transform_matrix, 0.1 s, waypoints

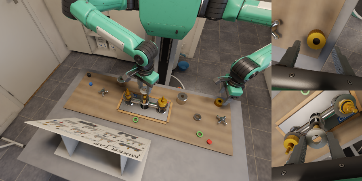R 583 -4 167, 1 0 -100, -42 -91 0, 41. L 455 377 69, -1 0 -100, -98 -18 1, 64. Base. Camera 993 107 730, -56 -21 -80, -30 95 -4
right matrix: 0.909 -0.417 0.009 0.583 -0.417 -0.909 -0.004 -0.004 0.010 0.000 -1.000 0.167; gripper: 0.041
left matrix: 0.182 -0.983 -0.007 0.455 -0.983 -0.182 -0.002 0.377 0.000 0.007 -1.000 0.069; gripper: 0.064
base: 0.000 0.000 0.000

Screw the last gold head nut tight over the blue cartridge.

right matrix: 0.907 -0.421 0.009 0.583 -0.421 -0.907 -0.006 -0.003 0.010 0.002 -1.000 0.164; gripper: 0.031
left matrix: 0.182 -0.983 -0.007 0.455 -0.983 -0.182 -0.002 0.377 0.001 0.007 -1.000 0.065
